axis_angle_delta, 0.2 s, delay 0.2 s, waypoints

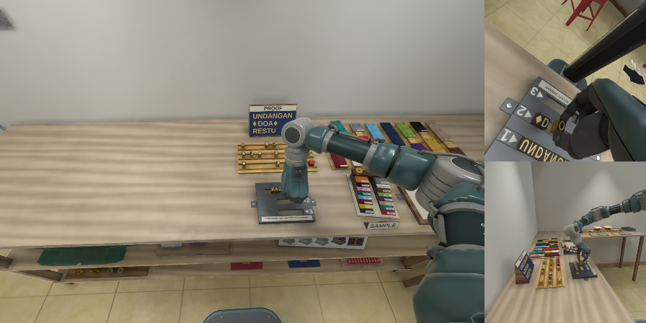R 453 -189 62, 17 0 -99, -98 3 -17, 5, tips 15 33 124, 15 62 125, 7 45 63, -10 43 56, -22 41 51. Base. Camera 130 -8 651, 62 -3 -78, -5 -100 0

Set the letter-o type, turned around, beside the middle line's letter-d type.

position: -0.1 0.0 -0.8; rotation: 0.20 -0.02 -0.98 0.1; gripper: 0.0; thumb: 0.1 0.9 -0.2; index: 0.1 -0.9 -0.3; middle: 0.0 0.0 0.0; ring: 0.0 0.0 0.0; little: 0.1 -0.1 0.0
base: 0.0 0.0 0.0
